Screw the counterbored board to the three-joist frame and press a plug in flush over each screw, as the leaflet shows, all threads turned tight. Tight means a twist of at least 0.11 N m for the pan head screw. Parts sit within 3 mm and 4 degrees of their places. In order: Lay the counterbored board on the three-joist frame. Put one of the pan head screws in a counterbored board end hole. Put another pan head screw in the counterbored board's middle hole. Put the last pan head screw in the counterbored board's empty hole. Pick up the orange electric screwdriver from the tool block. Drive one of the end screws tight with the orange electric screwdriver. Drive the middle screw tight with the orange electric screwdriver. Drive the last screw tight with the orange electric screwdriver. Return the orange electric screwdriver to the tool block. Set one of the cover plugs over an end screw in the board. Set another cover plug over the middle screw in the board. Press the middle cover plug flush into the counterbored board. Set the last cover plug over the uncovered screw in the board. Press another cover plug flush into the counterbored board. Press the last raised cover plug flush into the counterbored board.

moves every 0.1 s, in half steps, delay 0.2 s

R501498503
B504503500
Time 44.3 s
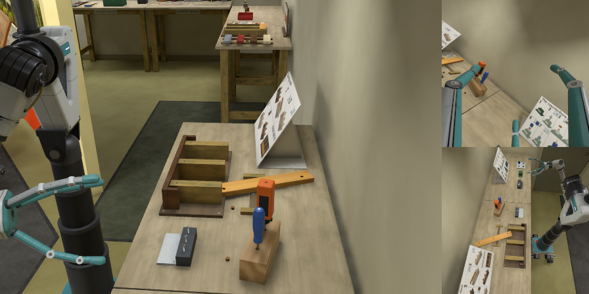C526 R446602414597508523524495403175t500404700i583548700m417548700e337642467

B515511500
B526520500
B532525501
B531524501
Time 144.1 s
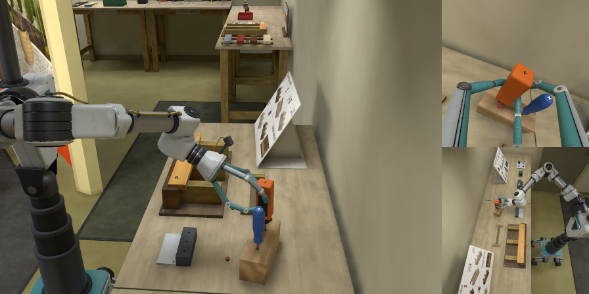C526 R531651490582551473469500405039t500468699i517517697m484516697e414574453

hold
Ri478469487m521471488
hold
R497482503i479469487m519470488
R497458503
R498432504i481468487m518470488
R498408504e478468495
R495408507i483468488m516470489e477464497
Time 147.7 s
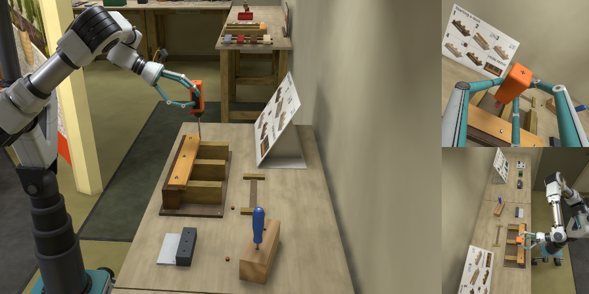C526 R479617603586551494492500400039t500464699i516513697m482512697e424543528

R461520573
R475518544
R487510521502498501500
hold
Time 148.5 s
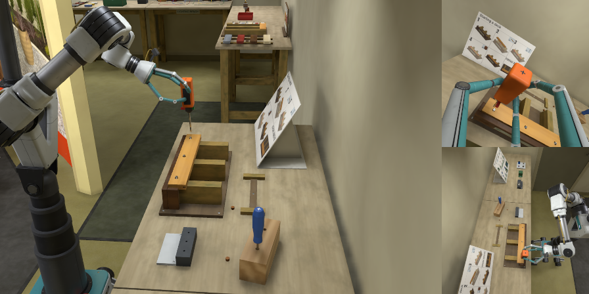C526 R470622623586551497496501400039t500464699i516513697m482512697e421547546

hold
hold
R496498498
hold
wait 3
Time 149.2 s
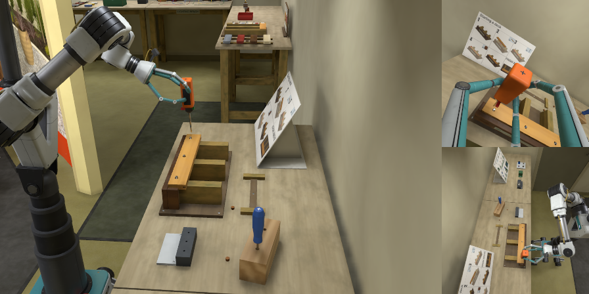C526 R470622623586551497496501400040t500464699i516513697m482512698e421547546

hold
hold
hold
hold
R497496501
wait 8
R498502499497500501500
R502506496496500505500
R502510494495500507500
R504510495497500507500
R502506496
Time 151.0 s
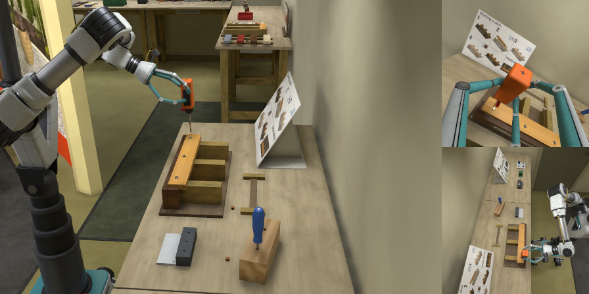C526 R470623623585552497496499400040t500464699i516513697m482512698e422547546

hold
hold
hold
hold
Rt500542486i489469491m513471490
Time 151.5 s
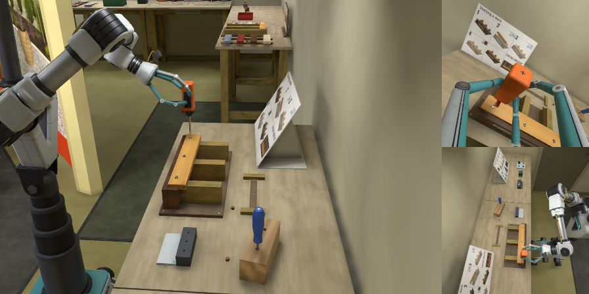C526 R471625622584554496496498400040t500464699i516513697m482512698e423548545

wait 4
R496498500
R496502500
R496504500
R497504501
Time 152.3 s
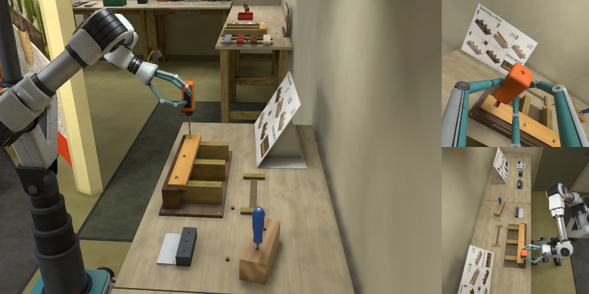C526 R471625622584554496496498400040t500464699i517513698m482512698e423548545

R497502501
R497502501
hold
hold
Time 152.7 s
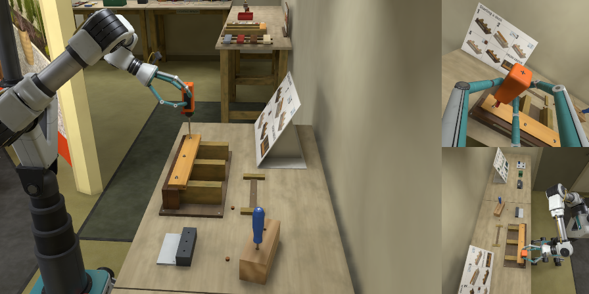C526 R471626622584554496496498400040t500464699i517513698m482512698e423548545

hold
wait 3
R497500501
R497502501
R496504500
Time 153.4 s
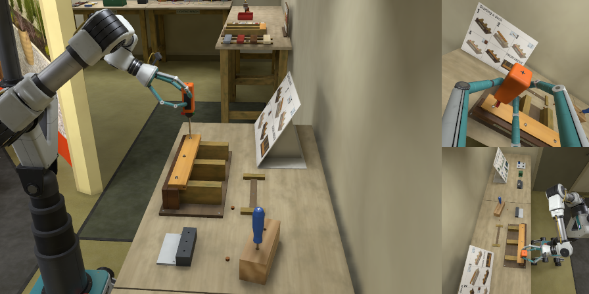C526 R471626622584554496496498400040t500464699i517513698m482512698e423549546

R496504500
hold
R497506501
hold
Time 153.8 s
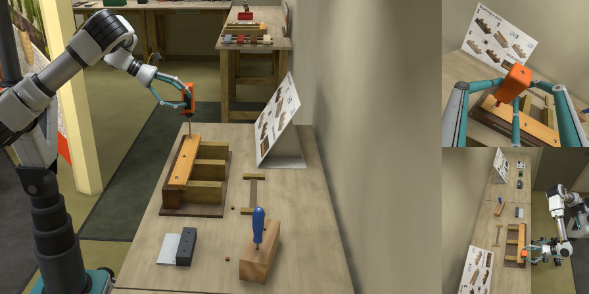C526 R471626622584554496496498400040t500464699i518513698m482512698e423549546

R497506501497500501500
hold
R497508501
hold
R498508499i486470490m511472491
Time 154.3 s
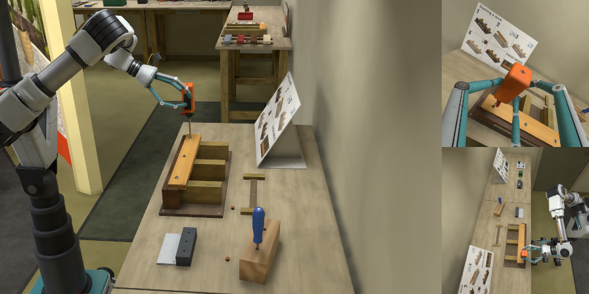C526 R471627622584553496496498400040t500464699i518512698m483511698e423549546

hold
hold
R497508501
R497508501
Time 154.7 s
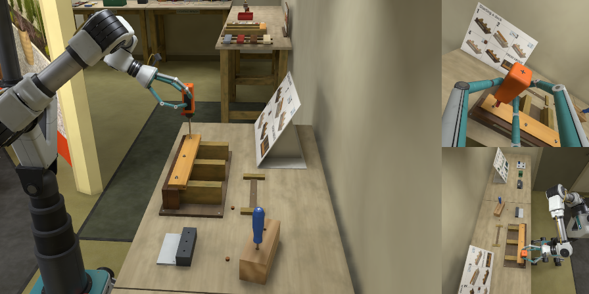C526 R471627622584553496496498400040t500464699i518512698m483511698e423549546

R497508501
R497508501
R497508501
R497508501
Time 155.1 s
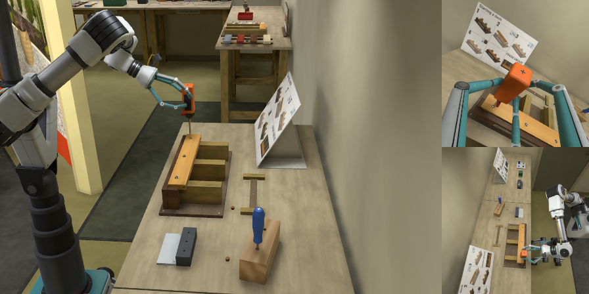C526 R471627622584553496496498400040t500464699i518512698m483511698e424549546

R497508501
R497508501
R497510501
hold
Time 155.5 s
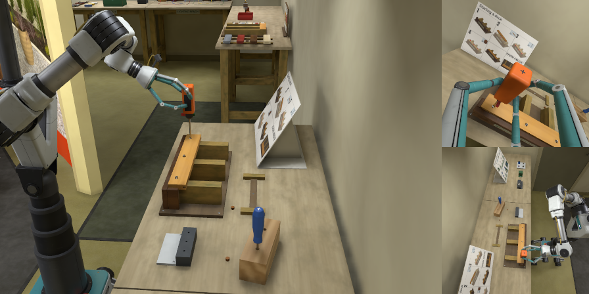C526 R471628622584553496496498400040t500464699i518512698m483511698e424550546

Ri485470489m510472491
R497508501
R497510501
hold
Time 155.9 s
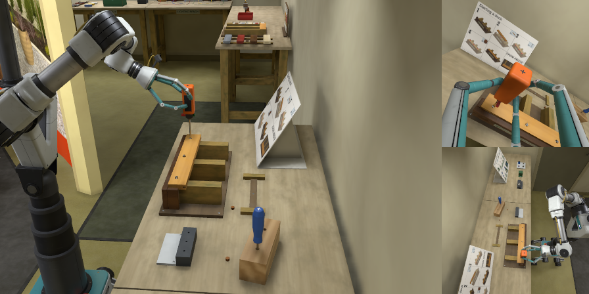C526 R471628622584553496496498400040t500464699i518512698m483511698e424550546

hold
R497510501
hold
hold
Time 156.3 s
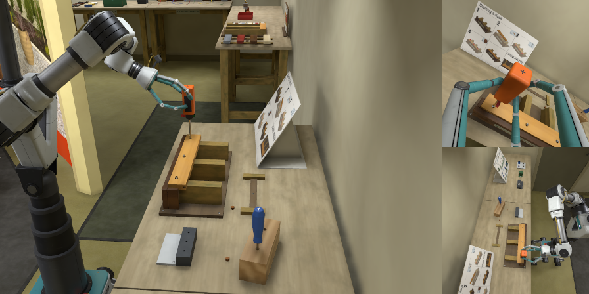C526 R471629622584553496496498400040t500464699i518512698m483511698e424550546

R497510501
hold
hold
R497510501t500543486m509472492
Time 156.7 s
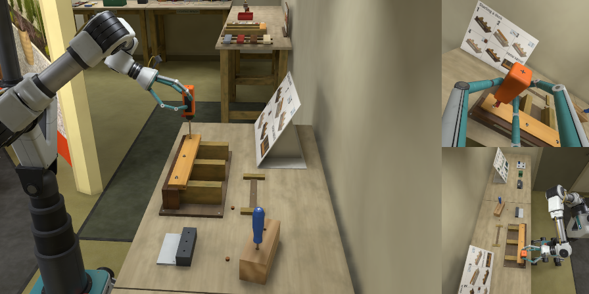C526 R471629622584553496496498400040t500464699i518512698m483511698e424550547

hold
hold
R496510500
hold
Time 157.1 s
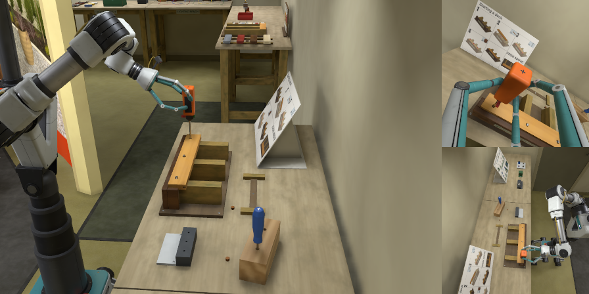C526 R471629622584554496496498400040t500464699i518512698m483511698e424550547

hold
R497510501
hold
hold
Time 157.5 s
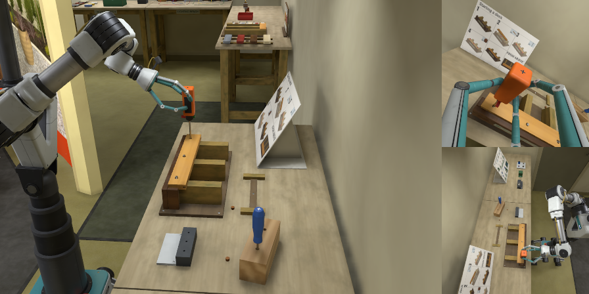C526 R471630622584554496496498400040t500464699i518512698m482511698e424550547

R497510501
hold
hold
hold
